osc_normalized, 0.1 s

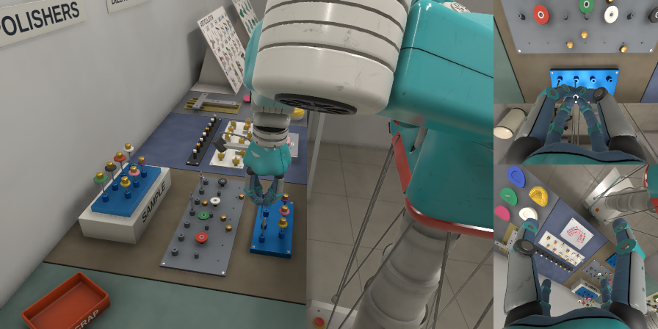R 354 -223 1182, 0 0 -100, 0 100 0, 126, tips 0 -73 123, 72 0 123, 0 72 123, -72 0 123. L 375 187 943, 1 0 -100, 78 -63 1, 4, tips 0 9 123, 9 0 123, 0 -8 123, -8 0 123. Camera 293 676 1341, 20 -81 -55, -96 -26 4

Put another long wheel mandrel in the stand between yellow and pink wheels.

[0.000, 0.000, 0.000, 0.000, 0.000, 0.000, -1.00, 0.000, 0.000, 0.000, 0.000, 0.000, 0.000, 0.000, 0.000, 0.000, 0.000, 0.000, 0.000, -0.005, 0.002, -0.004, 0.000, 0.000, 0.000, 1.00, 0.000, 0.000, 0.000, 0.000, 0.000, 0.000, 0.000, 0.000, 0.000, 0.000, 0.000, 0.000]
